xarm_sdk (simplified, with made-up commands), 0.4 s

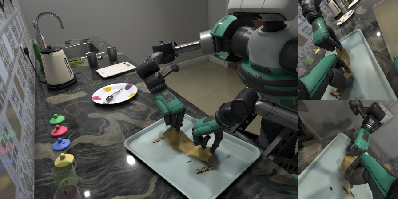R 467 -12 48, 0 1 -100, -21 98 1, 0, tips 14 38 125, 16 52 126, 6 44 68, -10 42 60, -21 40 54. L 420 99 18, 0 -1 -100, -49 87 -1, 6, tips 15 -32 124, 15 -61 125, 6 -44 75, -10 -40 66, -22 -39 60. Camera 771 585 521, -30 -83 -47, -91 40 -13
right.set_servo_cartesian([467.3, -12.1, 48.2, 179.2, 0.3, -168.1])
right.set_gripper_position(0)
right.move_thumb(14.3, 38.2, 125.4)
right.move_index(16.5, 51.9, 125.8)
right.move_middle(6.2, 44.0, 67.9)
right.move_ring(-9.8, 41.5, 60.4)
right.move_little(-21.2, 40.3, 54.4)
left.set_servo_cartesian([419.7, 98.7, 17.9, -179.5, -0.1, -150.8])
left.set_gripper_position(49)
left.move_thumb(14.8, -31.7, 124.0)
left.move_index(15.4, -60.9, 125.3)
left.move_middle(6.3, -43.6, 74.5)
left.move_ring(-9.9, -40.1, 66.0)
left.move_little(-21.7, -39.1, 59.6)

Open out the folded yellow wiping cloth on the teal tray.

right.set_servo_cartesian([465.1, -7.3, 44.9, 179.2, 0.3, -168.0])
right.set_gripper_position(1)
right.move_thumb(15.1, 48.1, 122.4)
right.move_index(17.5, 45.8, 123.7)
right.move_middle(6.2, 44.0, 68.0)
right.move_ring(-9.9, 40.9, 59.7)
right.move_little(-20.8, 40.3, 54.4)
left.set_servo_cartesian([419.5, 99.1, 15.3, -179.6, -0.2, -150.8])
left.set_gripper_position(0)
left.move_thumb(14.8, -35.5, 124.0)
left.move_index(15.7, -53.8, 125.6)
left.move_middle(6.3, -43.5, 74.6)
left.move_ring(-9.9, -40.2, 66.1)
left.move_little(-21.5, -39.1, 59.7)
